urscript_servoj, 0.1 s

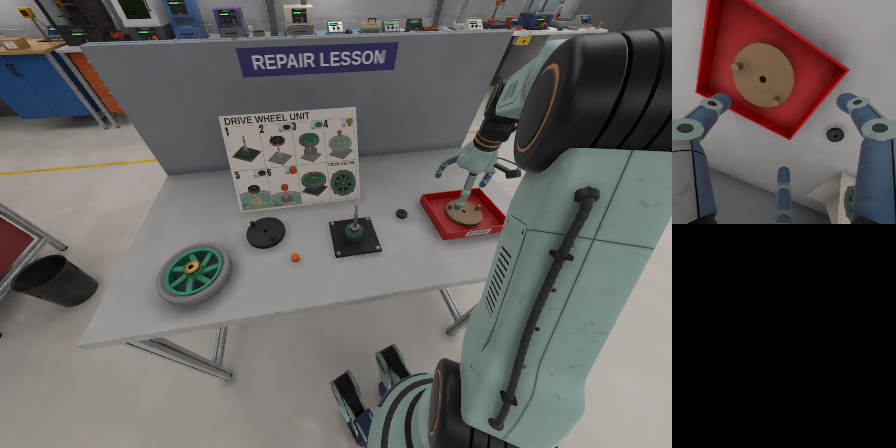R joints 49 15 91 10 59 -126, 347 -388 129, 9 -10 -99, 30 95 -6, 129, tips 0 -73 147, 63 36 147, -63 36 147. Torso joints 158. Base. Camera 51 175 556, 59 -30 -75, -45 -89 0
servoj([0.8632, 0.2700, 1.5860, 0.1811, 1.0285, -2.1913])
rq_move(23)
set_thumb([0.000, -0.073, 0.147])
set_index([0.063, 0.036, 0.147])
set_middle([-0.063, 0.036, 0.147])
set_torso([0.158])
set_base([0.000, 0.000, 0.0000])

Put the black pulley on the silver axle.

servoj([0.7837, 0.1159, 1.7155, 0.2004, 0.9386, -2.1241])
set_thumb([0.000, -0.074, 0.147])
set_index([0.064, 0.037, 0.147])
set_base([0.000, 0.000, -0.0001])
